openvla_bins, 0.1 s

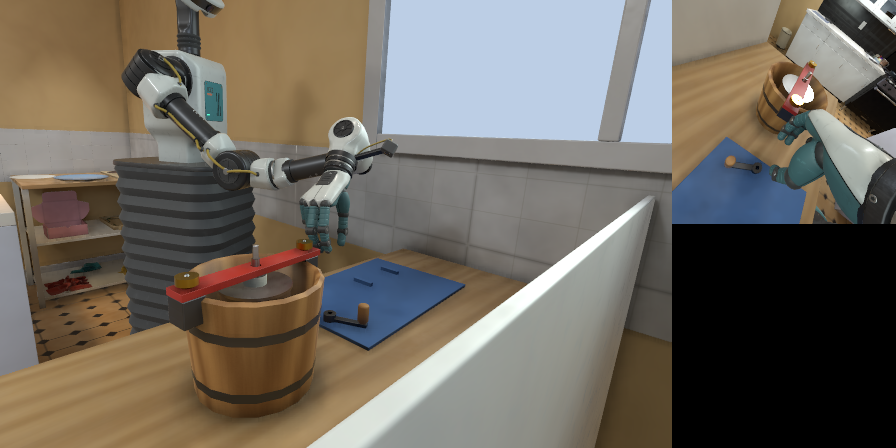R -6 35 703, 7 99 15, -57 16 -81, 40, tips 15 19 124, 24 74 125, 7 74 125, -10 40 66, -21 40 59. Base. Camera 366, 4 -97 -23

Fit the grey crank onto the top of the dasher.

128 140 130 128 128 128 106 128 128 128 128 128 128 128 128 128 128 128 128 128 128 128 128 128 128
